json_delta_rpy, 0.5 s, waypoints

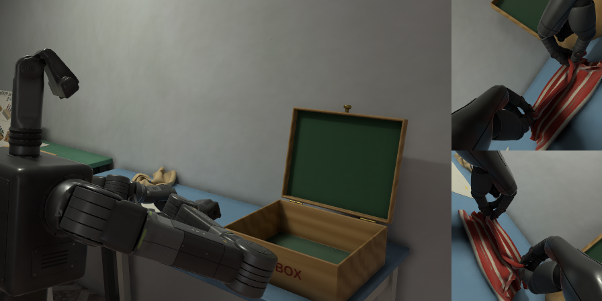R 549 -75 49, 50 0 -86, 80 37 47, 0, tips 20 47 122, 25 58 126, 6 46 121, -10 43 56, -22 42 51. L 565 82 49, 51 0 -86, -78 43 -46, 0, tips 19 -53 121, 25 -61 127, 5 -41 118, -10 -43 56, -22 -42 51. Base. Camera -420 -942 615, 75 62 -25, 63 -77 -1

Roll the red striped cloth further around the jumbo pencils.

{"right": {"position": {"x": -15.7, "y": 2.7, "z": -2.0}, "rotation": {"roll": -0.2, "pitch": -6.6, "yaw": 0.0}, "thumb": {"thumb_x": 0.8, "thumb_y": 31.3, "thumb_z": -19.5}, "index": {"index_x": -5.3, "index_y": -23.0, "index_z": -10.4}, "middle": {"middle_x": -1.4, "middle_y": -8.9, "middle_z": -6.2}, "ring": {"ring_x": -0.5, "ring_y": -0.6, "ring_z": 0.5}, "little": {"little_x": 0.5, "little_y": -0.1, "little_z": -0.1}}, "left": {"position": {"x": -13.7, "y": 1.6, "z": -2.5}, "rotation": {"roll": 0.8, "pitch": -6.3, "yaw": -1.2}, "thumb": {"thumb_x": 2.0, "thumb_y": -28.2, "thumb_z": -19.0}, "index": {"index_x": -6.7, "index_y": 29.1, "index_z": -13.1}, "middle": {"middle_x": 0.0, "middle_y": 3.3, "middle_z": -1.8}, "ring": {"ring_x": -0.2, "ring_y": 0.4, "ring_z": 0.4}, "little": {"little_x": 0.5, "little_y": 0.6, "little_z": 0.3}}, "base": {"forward": -0.1, "left": 0.0, "turn_left": 0.0}}
